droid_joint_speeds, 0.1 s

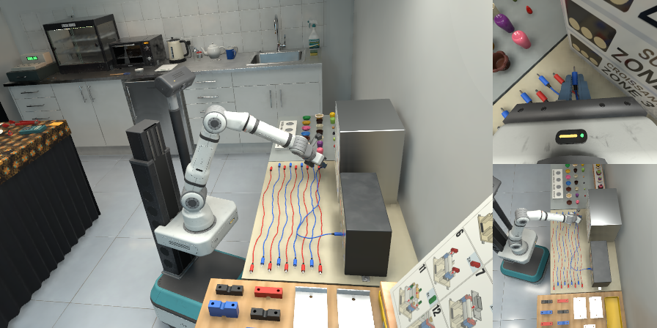R joints -27 18 103 50 33 -75, 564 364 43, 28 62 -73, 91 -42 -1, 11. Torso joints 226. Base. Camera 998 -1059 909, -45 75 -49, 88 46 -11

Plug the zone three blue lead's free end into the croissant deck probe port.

[0.19, -0.26, 0.35, -0.03, -0.36, 0.35, 1.00, 0.000, 0.000, 0.000, 0.00]
